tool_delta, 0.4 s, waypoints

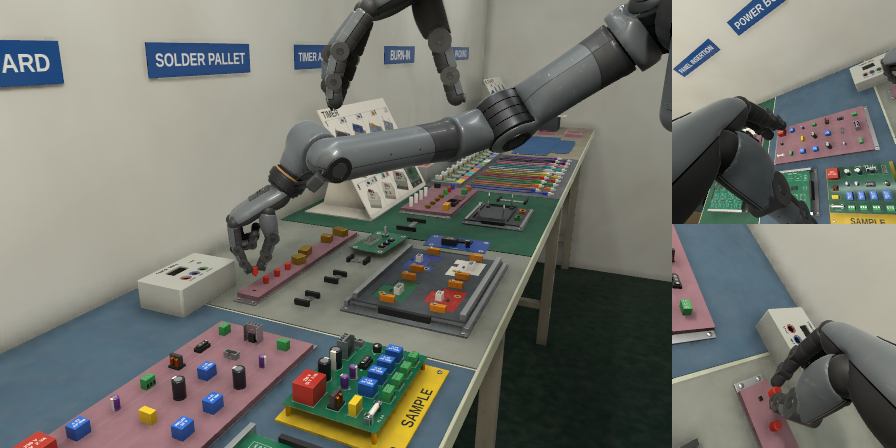R -142 340 879, -1 100 0, -99 -1 -15, 0, tips 16 34 123, 24 56 125, 6 44 71, -13 41 62. L 59 39 566, 0 100 0, 100 0 -3, 96, tips 17 13 122, 29 -106 123, 6 -107 125, -18 -107 121. Base. Camera 401, 0 30 96, 100 1 0

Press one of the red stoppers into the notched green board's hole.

R522407471499501475501t502507498i499493498m500500496r500500496 L500500500 B500500500
